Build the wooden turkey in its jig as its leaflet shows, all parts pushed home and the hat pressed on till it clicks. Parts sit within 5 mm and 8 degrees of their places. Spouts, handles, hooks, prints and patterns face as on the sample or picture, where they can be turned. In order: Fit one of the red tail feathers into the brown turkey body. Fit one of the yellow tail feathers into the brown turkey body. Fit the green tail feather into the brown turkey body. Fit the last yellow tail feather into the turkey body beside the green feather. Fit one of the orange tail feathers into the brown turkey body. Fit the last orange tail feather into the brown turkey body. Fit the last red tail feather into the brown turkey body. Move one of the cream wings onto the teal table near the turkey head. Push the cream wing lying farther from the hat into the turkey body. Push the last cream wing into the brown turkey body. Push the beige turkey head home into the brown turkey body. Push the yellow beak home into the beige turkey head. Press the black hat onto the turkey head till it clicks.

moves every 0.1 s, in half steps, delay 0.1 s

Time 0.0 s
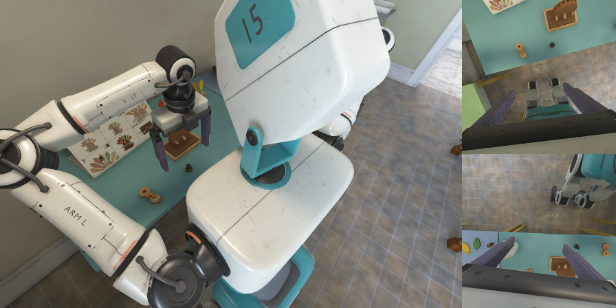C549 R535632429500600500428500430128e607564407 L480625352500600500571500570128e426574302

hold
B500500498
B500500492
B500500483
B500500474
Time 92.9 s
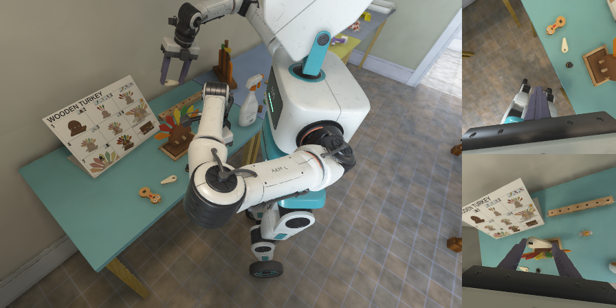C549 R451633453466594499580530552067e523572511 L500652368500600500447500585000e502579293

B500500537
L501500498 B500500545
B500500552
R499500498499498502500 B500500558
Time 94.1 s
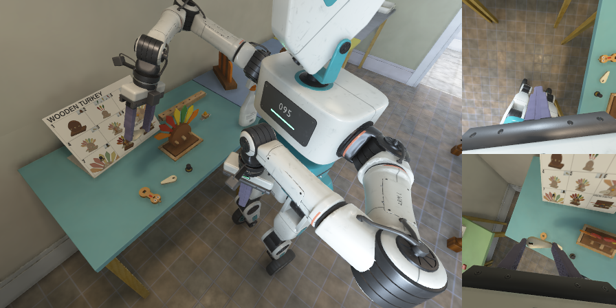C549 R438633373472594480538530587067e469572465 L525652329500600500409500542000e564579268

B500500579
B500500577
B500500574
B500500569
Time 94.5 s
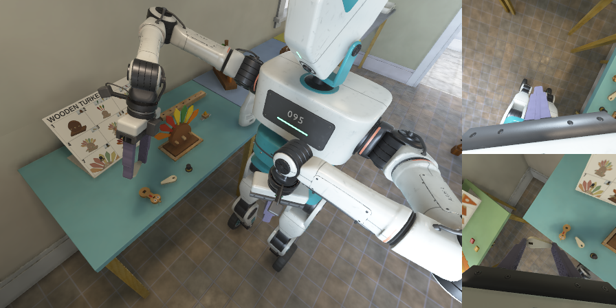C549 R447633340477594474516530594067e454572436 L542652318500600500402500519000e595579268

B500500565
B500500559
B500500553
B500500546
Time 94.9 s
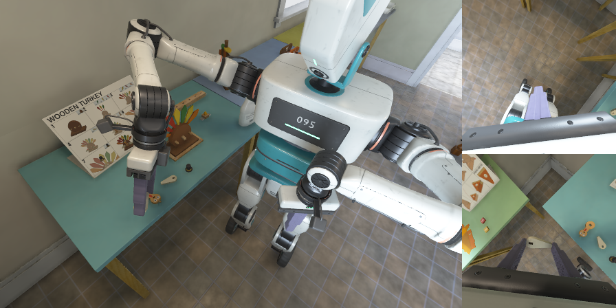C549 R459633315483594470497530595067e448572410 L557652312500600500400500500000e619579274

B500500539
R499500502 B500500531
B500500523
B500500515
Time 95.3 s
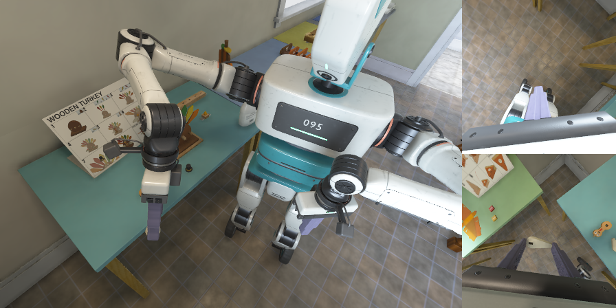C549 R468633303486594468487530594067e446572394 L566652310500600500401500489000e634579280

R498498501 L498500501500502500500
B505500501
R499500502 B515500499
B527500499
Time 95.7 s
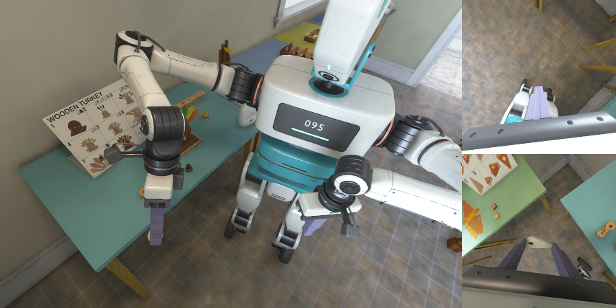C549 R469632300487594468485530594067e446572390 L567652309500600500401500488000e636579281

B538500500
R499502496502502501500 B547500500
R499502498 B554500500
B560500500
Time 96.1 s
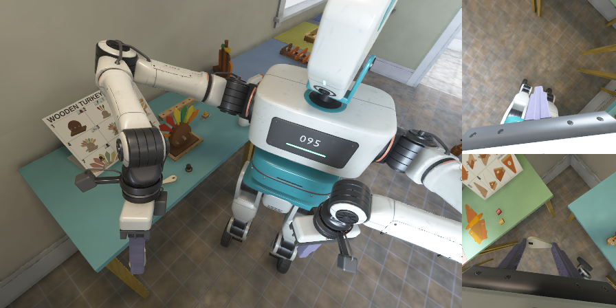C549 R462633284486594468486530594067e440572375 L559652293500600500401500488000e630579266

B563500500
B564500499
B563500499
B560500499
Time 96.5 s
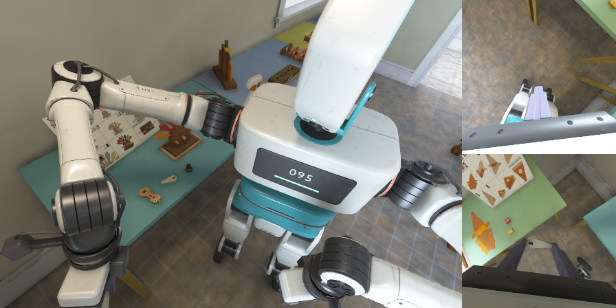C549 R451633258486594468486530594067e429572350 L548652266500600500401500488000e619579241

B554500500
B547500500
B538500500
B528500500
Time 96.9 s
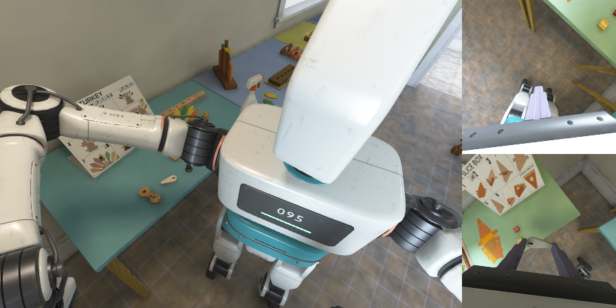C549 R442633236486594469486530595067e420572328 L539652245500600500401500488000e609579218

B517500500
B506500499
B500500496
B499500492
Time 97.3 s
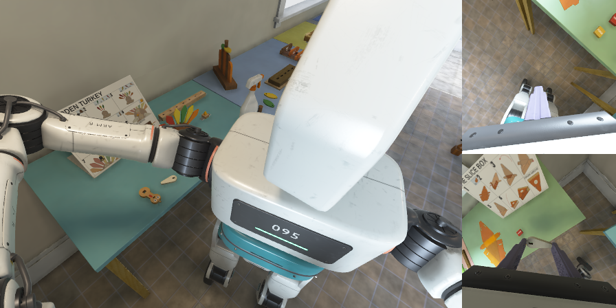C549 R439633231486594469486529595067e416572320 L536652239500600500401500488000e606579210

B500500487
B500500481
B500500475
B501500470
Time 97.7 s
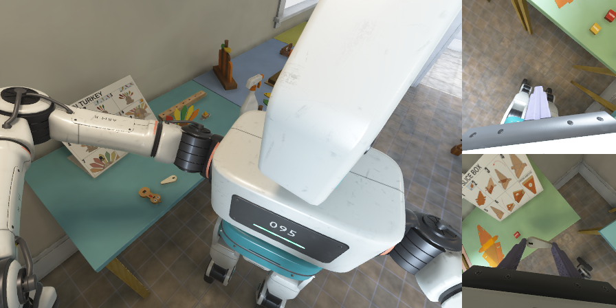C549 R435633236485594469491530595067e417572325 L533652240500600500400500493000e602579209

R499500502 B501500465
B500500460
B500500455
B500500451
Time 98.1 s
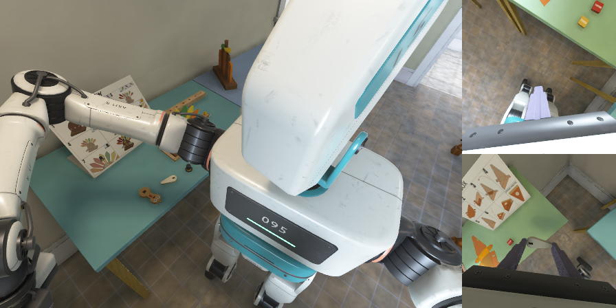C549 R426633250481594471502530595067e418572339 L524652242500600500400500504000e589579203

L498500499 B500500447
R499500502 B500500442
R499500502 B500500438
B500500435
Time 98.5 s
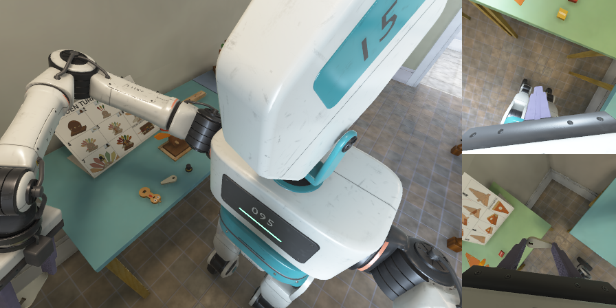C549 R416633272477594475518530594067e423572361 L510652248500600500402500521000e569579198

B500500432
B500500429
B500500426
R499500502 B500500423
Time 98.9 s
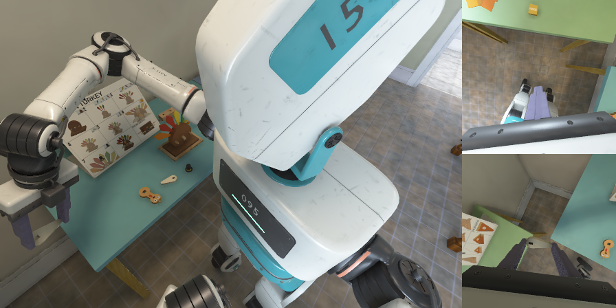C549 R409633301472594480538530588067e434572386 L496652258500600500409500542000e543579197

B500500421
B500500419
B500500418
B500500417
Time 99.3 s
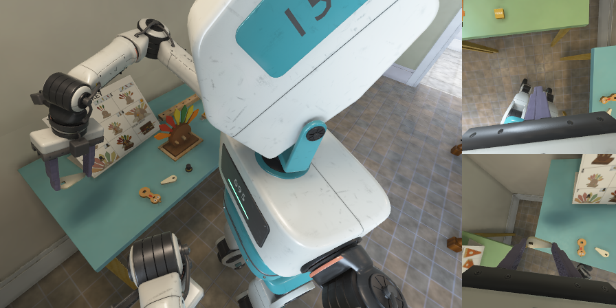C549 R408633337468594488558530576067e453572412 L482652273500600500422500563000e513579202

B500500416
B500500415
B500500416
B500500416
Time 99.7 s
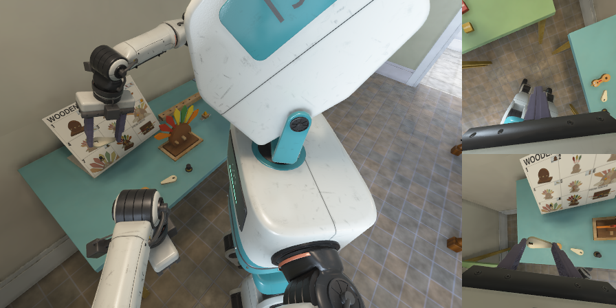C549 R417633372466594496576530558067e480572434 L472652291500600500441500581000e484579215

B500500417
B500500418
B500500419
B500500421
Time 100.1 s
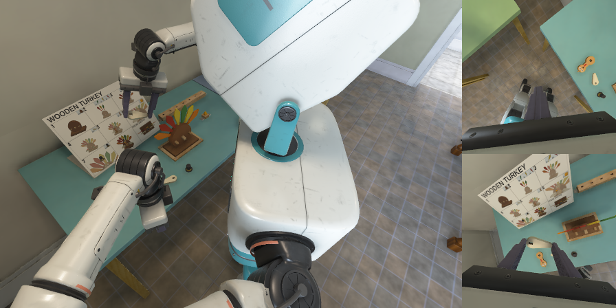C549 R434633404466594505588530537067e511572448 L467652312500600500463500593000e459579235

B500500423
B500500426
B500500428
B500500431
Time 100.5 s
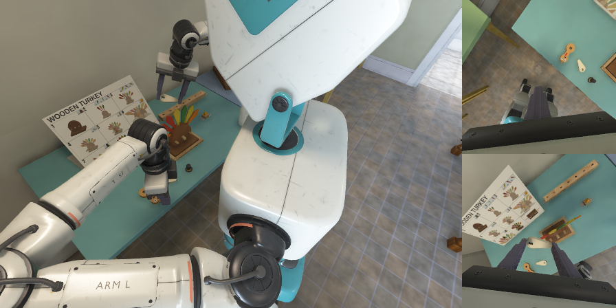C549 R457633429468594513594530515067e543572453 L467652331500600500486500599000e441579259

B500500435
B500500439
B500500442
B500500446
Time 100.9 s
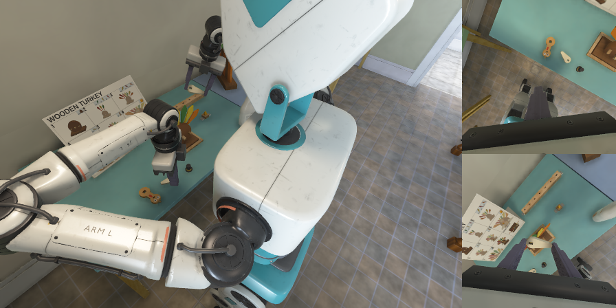C549 R478633443471594519595530499067e570572451 L470652345500600500504500600000e431579282

R498500499 B500500451
B500500455
B500500460
B500500465
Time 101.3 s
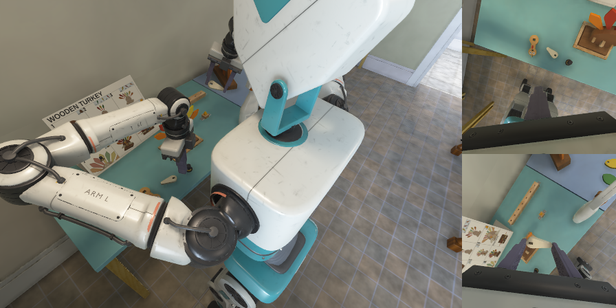C549 R497633452474594523594530484067e589572446 L475652357500600500519500598000e426579300

B500500470
B500500475
R499500498 B500500481
B500500486
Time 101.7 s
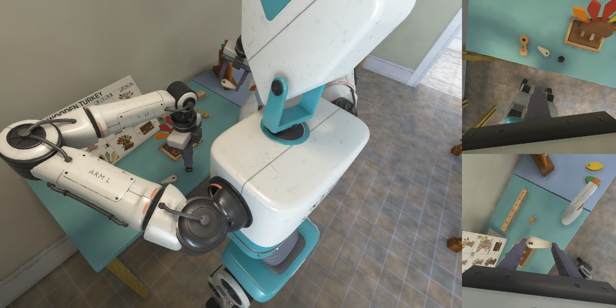C549 R510633457476594525592530475067e601572442 L479652364500600500529500596000e425579312

R498500499 L499500498 B500500491
hold
hold
hold
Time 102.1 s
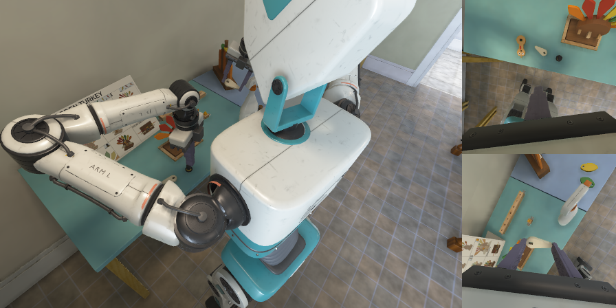C549 R514633458477594526591530472067e604572440 L480652366500600500532500595000e424579316

hold
Re502486494
Re501476490
R498500499499498502500 L499502502
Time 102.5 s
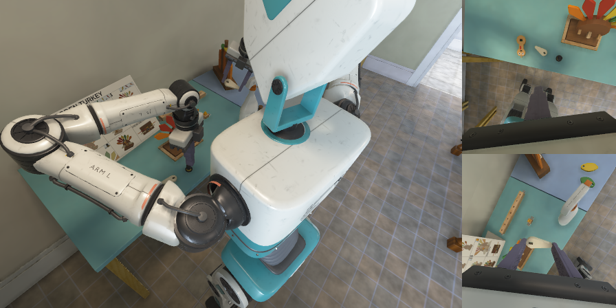C549 R514633458477594526591530472067e604571440 L480652366500600500532500595000e424579316

R494502498498494508500 L495510511504498501500
R492508498496488515500 L487522526508496500500
R485518496492476529500 L478540546513494499500
R475524491492468539500 L469556564518494501500
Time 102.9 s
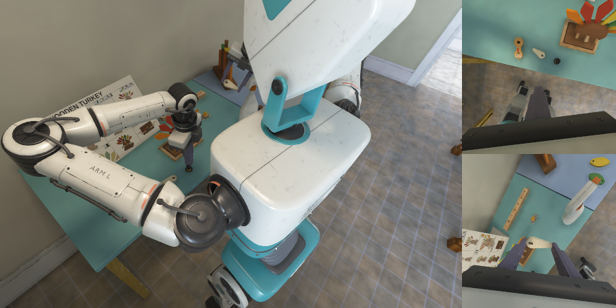C549 R513634457471593523591535476067e608572439 L479654369500600503530497595000e424581316

R472530489494464546500 L463568579523492500500
R471536484497462549500 L459574586526492496500
R470542480506464549500 L458576590529492493500e493552494
R471544478514470549500e545550479 L458574590531492492500
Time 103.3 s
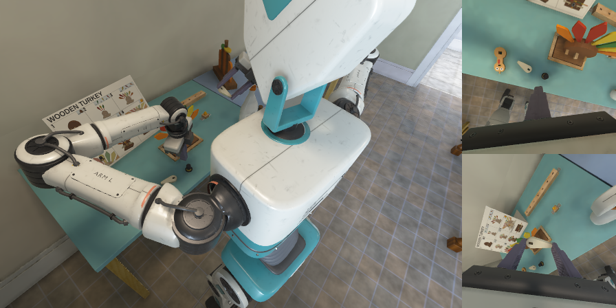C549 R506642454434575505575566500067e623587437 L470671387501598521524479595000e422591316

R471550476521474547500 L460572591533494492500
R471550476526480542500 L462568583531496492500
R478546482525488529500 L472552561523496492500
R483534487520494518500 L481534541516498494500
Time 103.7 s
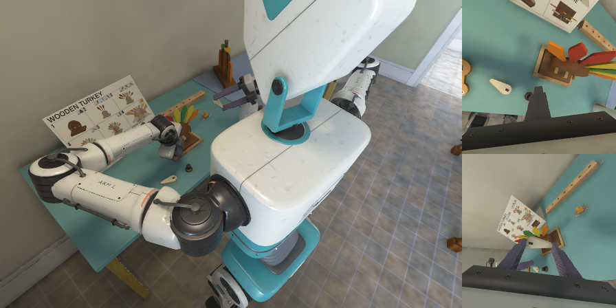C549 R500653449413549502548584524067e629597434 L461686406506591541518458589000e422604315

R485528486519496513500 L487524534513498497500
R487528486519498513500e466474520 L486524531511498497500e502516501
R484536483524500512500e446468531 L487528532509498496500e505524505
R479548486534502511500e433494534 L487532532507498498500
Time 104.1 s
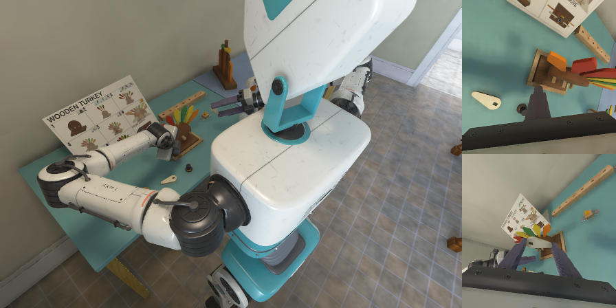C549 R497659446408538506538585538067e625597437 L458692413508586550515450585000e422609315

R475562485541504511500e429530535 L490534530504500499500
R472566482548508506500e420556531 L492530521504500499500e506512508
R468570481554514500500e413576523 L497526510e506516508
R465570483554520491500e412590512 L499520504500500500500e505516503
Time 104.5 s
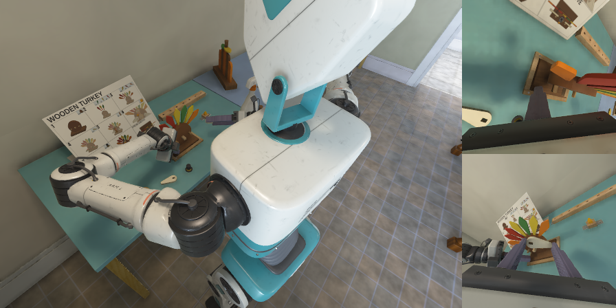C549 R491673442406528521535570562067e609601444 L456699419509585552514447583000e424614318

R465568485552522485500e414600498 L502518501
R462564494546524481500e412590489 L502522501
R463554501539522479500 L502524501
R465538505527518482500
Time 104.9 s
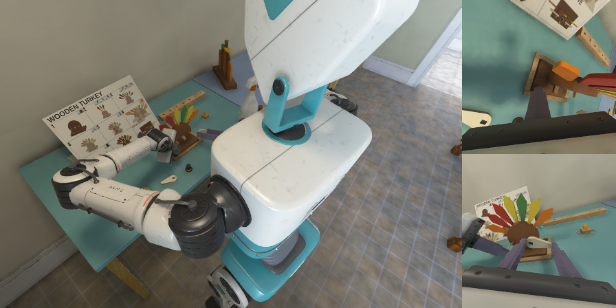C549 R482687439415526546553539575067e589621444 L456700419509584553514446583000e425616318

R471524509518512488500
R480512511508506494500
R487504509
R494502507
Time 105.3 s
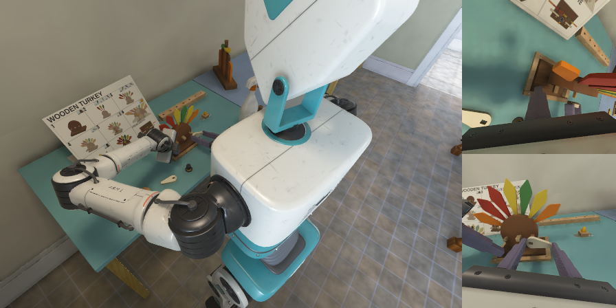C549 R477692440421527556562526574067e576629441 L456700419509584553514446583000e425616318

R495500503
R497500503500500500500
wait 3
R499504504
hold
R499504504
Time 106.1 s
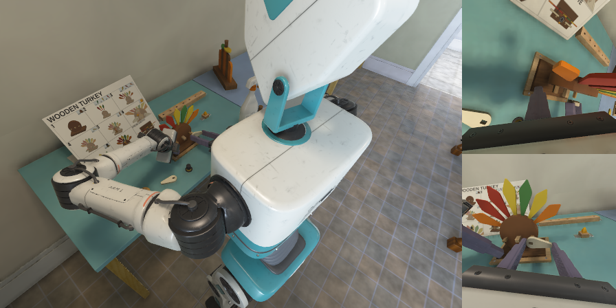C549 R477692441421526556561526575067e576628441 L456700419509584553514446583000e425616318

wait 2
R497504505
R492502506 L502524501
R489502510 L502526501
R486502513 L502528501
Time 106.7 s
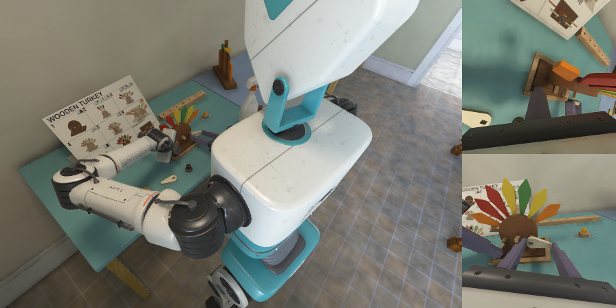C549 R476692441421526556561526575067e576629441 L456700419509584553514446583000e425616318

R484502514
R482504514 L502530499
R484502514
R486502513
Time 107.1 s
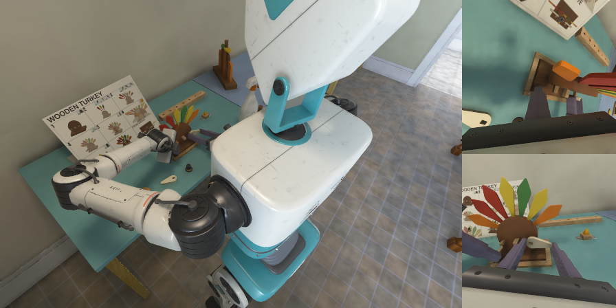C549 R474692443421526556561526575067e575628441 L456700419508584553514446583000e425616318

hold
hold
hold
R494502507
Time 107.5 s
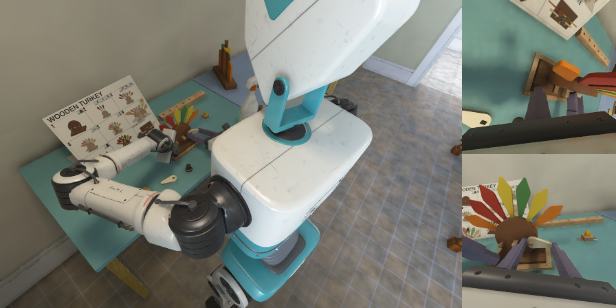C549 R472692444421526556561526575067e574628441 L456700419508584554514446583000e425616318

R492502508
R489502510
R489502510
hold
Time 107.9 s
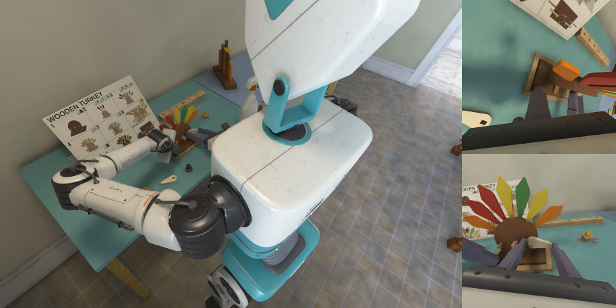C549 R471692445421527556561526575067e574628441 L456700419508584554515446583000e425616318

R491502510
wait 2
R492502508
R494502507
R497502505
R497502503500500500511
hold
R499502504 L504530501
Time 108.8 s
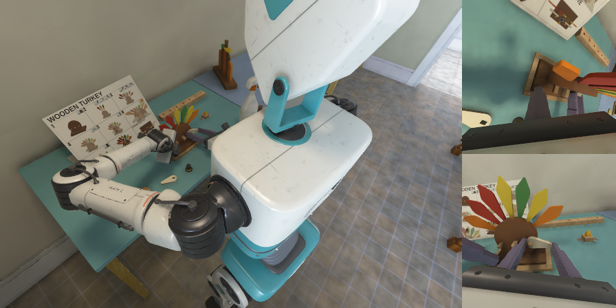C549 R471692445421527556561526575067e574628441 L456700419508584554514446583000e425616318

hold
hold
hold
R501504502
R507504496 L504524501
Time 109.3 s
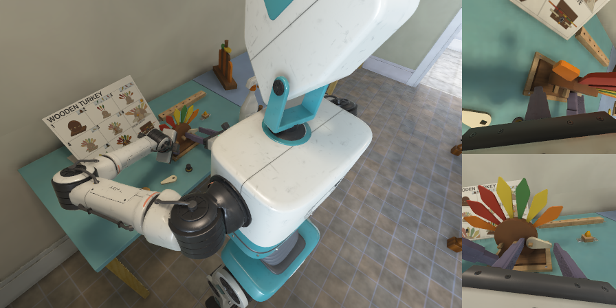C549 R472691445421526556561526575078e574628441 L456700419508584553515446583000e425616318

R516504488498498499500e509494504 L502516501
R524500481493488502500 L502500499
R526494474490474506460e557480513 L503482490498498499500
R522490473491460504460e579474513 L504466478497492497500
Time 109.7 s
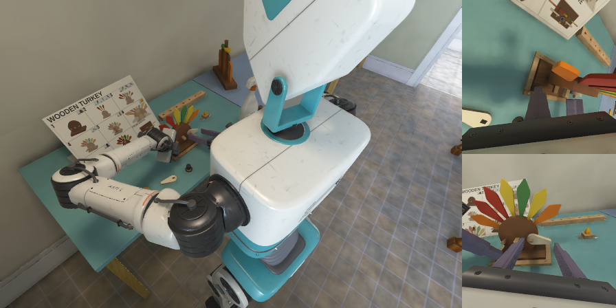C549 R476692442417527549556529578078e577627442 L456699418509585552514447584000e425616318

R514488477492450500460e587468508 L504462468495484497500
R511494482498446491500 L503476466489472493500
R512500487507446483460 L497486466484460490500
R512506493513450474460 L494496467481450487500
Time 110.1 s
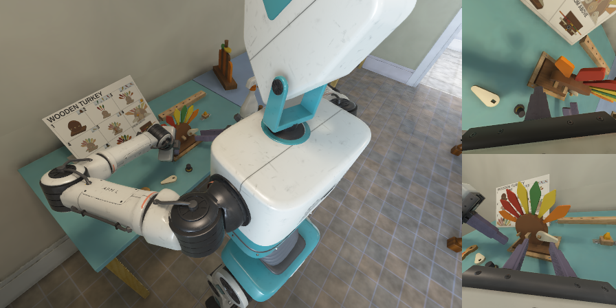C549 R479689437406531515525530592044e594619444 L457693411504588548498452588000e423612314

R511510497519456468462 L492498469481444485540
R507512506522462462500 L492500467483442485540
R503514511525468461500 L492500469483442487540e505498514
R495518513522476464500 L493502471485440488540e506494518
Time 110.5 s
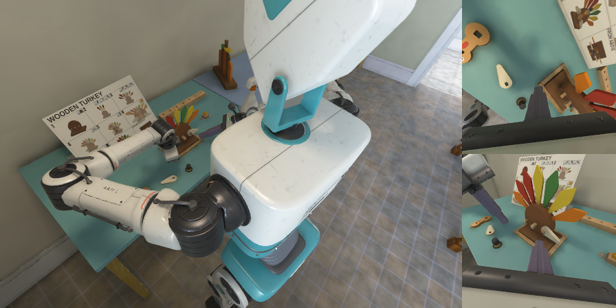C549 R481691437414550494503516599000e597609446 L455692405497593537461464585000e423612315

R486522521520484470500 L491500471485440488540e503496511
R478526521514492479500 L492502469487440488540
R471528517507498489500 L494502469487440488540
R477528508503500495500 L495502472487440488535
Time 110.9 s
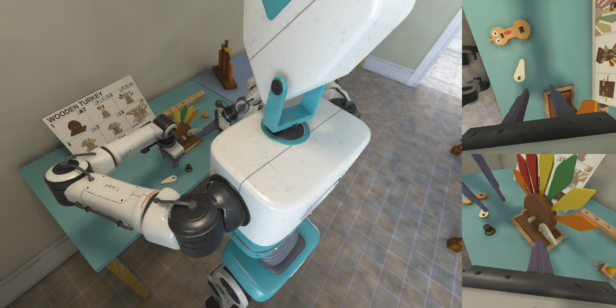C549 R477696441429570492491501600000e580596447 L453692398491597522420480557063e424612318

R486526505 L495500472486440490500
R494520500 L495500472488440491500
R502526501 L495502472488440489500
R502528499 L494504474487440488500
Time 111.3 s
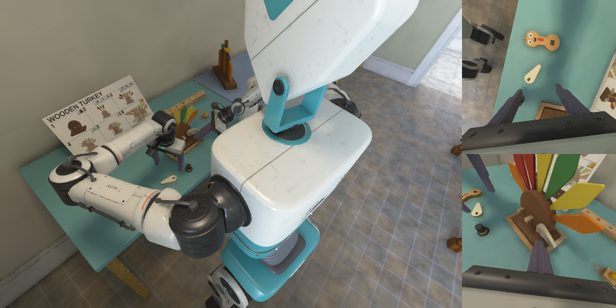C549 R474699442428570494491500600000e575599447 L453692391493599509402491516087e425613319

R509530496 L496506474484440490500
R512532495 L497506479484442490500
L499508481484446490500
L500512484486454492500
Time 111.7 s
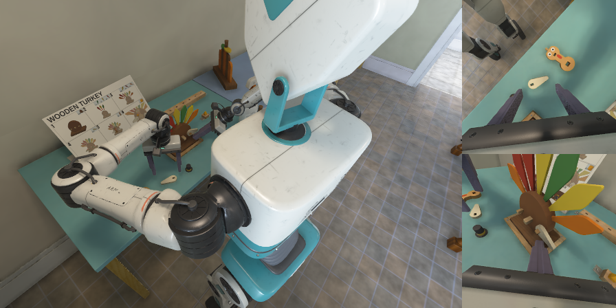C549 R473699443427568494491499600000e576600447 L452692386499600497403498477087e425615319

L501516488489466493500
L499516496495480497500
L498514499496490499500
hold
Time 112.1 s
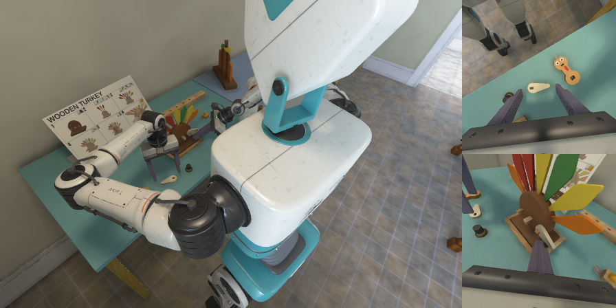C549 R473699443427568494491499600000e576600447 L452695383506599490413500451087e426618319

hold
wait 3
L497502503
hold
L499502504
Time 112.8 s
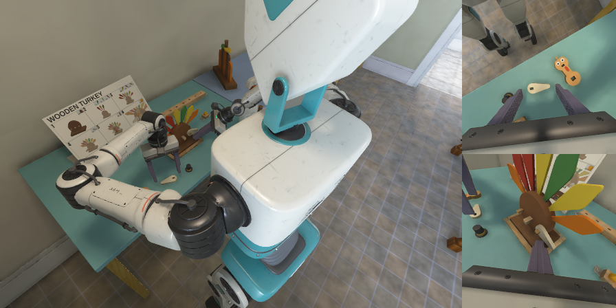C549 R473699443427568494491499600000e576600447 L452696383506599489413500450087e426618320

hold
hold
L499510502
L500520500
L501530498
